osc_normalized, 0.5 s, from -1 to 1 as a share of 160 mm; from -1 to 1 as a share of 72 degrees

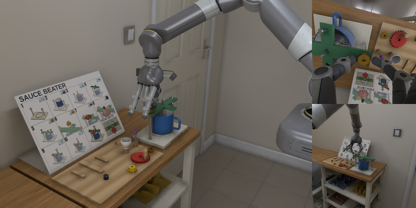R 677 106 173, 0 0 -100, -23 97 0, 37, tips 0 -31 176, 30 124 157, 0 28 178, -30 122 159. Camera -42 1059 669, 54 -75 -38, -80 -60 3

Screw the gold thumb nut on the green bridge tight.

[-0.009, -0.005, 0.000, 0.004, 0.002, 0.705, 0.66, 0.000, 0.044, 0.000, 0.000, 0.000, 0.000, 0.000, -0.031, 0.001, 0.000, -0.001, 0.006]
